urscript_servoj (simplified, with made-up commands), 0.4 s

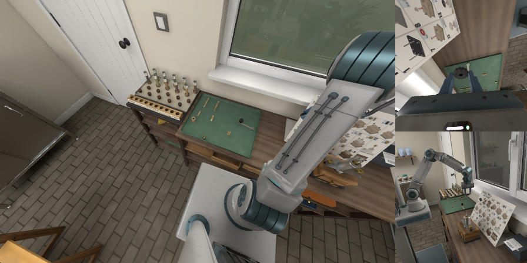R joints 3 32 -35 97 40 70 49, 535 -178 247, 9 34 -94, -97 25 -1, 34. Torso joints 540. Base. Camera -14 174 754, 47 18 -87, 35 -94 0
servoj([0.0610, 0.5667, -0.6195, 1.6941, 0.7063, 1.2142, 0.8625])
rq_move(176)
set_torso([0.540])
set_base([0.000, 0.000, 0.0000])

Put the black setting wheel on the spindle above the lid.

servoj([0.3008, 0.6569, -0.6446, 1.5644, 0.6571, 1.3517, 0.5738])
rq_move(255)
set_base([0.000, 0.000, -0.0001])
